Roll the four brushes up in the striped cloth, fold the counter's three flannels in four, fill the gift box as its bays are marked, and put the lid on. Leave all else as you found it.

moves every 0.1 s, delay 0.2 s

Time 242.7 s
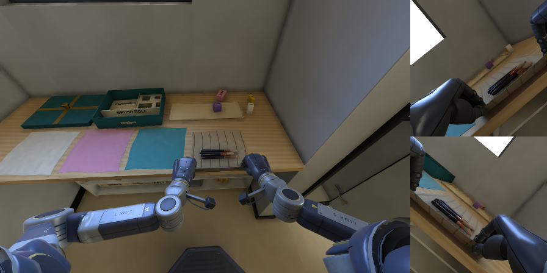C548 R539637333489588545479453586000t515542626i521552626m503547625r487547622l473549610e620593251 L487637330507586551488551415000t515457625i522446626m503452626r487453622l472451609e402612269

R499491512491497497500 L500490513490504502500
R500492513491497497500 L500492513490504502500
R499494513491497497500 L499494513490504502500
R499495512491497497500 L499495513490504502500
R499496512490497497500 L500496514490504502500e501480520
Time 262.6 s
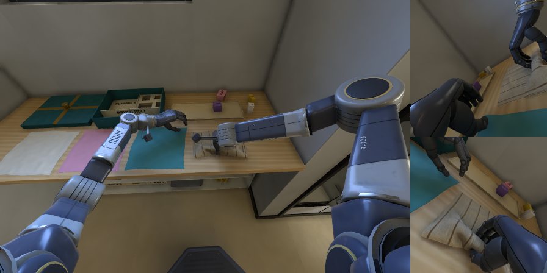C548 R513641354500600495495505600022t516530623i521567625m504567625r487563622l472564609e580548311 L470635385550582528429558459030t515475624i521431625m504431625r488430621l472428609e415607287

R500493503490499500500t500505499i500497500m500499500r500499500
R501494503489499499500t501505499i500496500m500498500
R500495502489499499500t501506499i499496499r500498500l501499500
R500495502489499499500t501506499i499496499m500497499l501498500
R500495503489499500500i500496499r500498500e493506504
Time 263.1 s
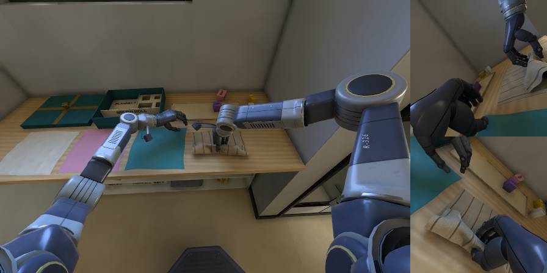C548 R513638355502597475494525597015t515535623i521564625m504565625r487562622l472564609e579547311 L470635385550582528429558459030t515475624i521431625m504431625r488430621l472428609e415607287

R500496503489499500500m500498499r500498500l500498500
R500497503489499499500t500504499i500496499m500498500
R500498503489500499500r500498500l500498500
R500497503490500499500m500498500
R501498503490499499500i500496499
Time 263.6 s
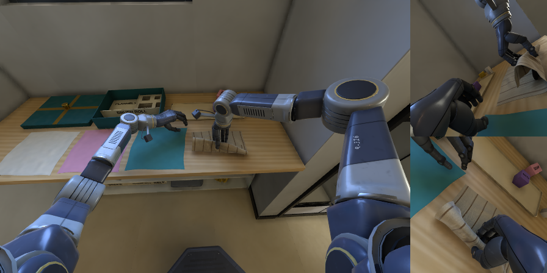C548 R513636356504588452493548588009t516538623i521562624m504563624r487560622l473561609e574552314 L470635385550582528429558459030t515475624i521431625m504431625r488430621l472428609e415607287

R500499504489499499500t500503499
R500498504489499499500t499500500i500499500m500499500
R500499503490500499500t499499500r500499499
R500499502491500499500
R500499501493499499500
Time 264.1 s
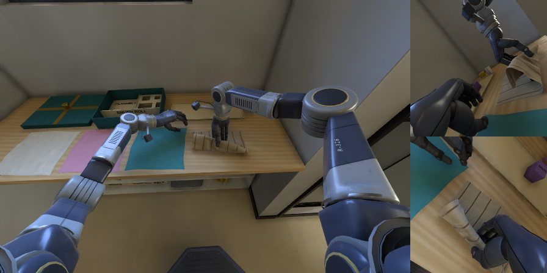C548 R513635358506576435493565576010t516537623i521562625m504562625r487559622l473560609e565559317 L470635385550582528429558459030t515475624i521431625m504431625r488430621l472428609e415607287

R501499501496499500500t500496502i500500501r500504500l500504500
R501499500498500500500t500499500i500501500r500500501l499500500
Rt500502500i500499500m500499500r500499500l500499500
Rr500496500l500497500
hold
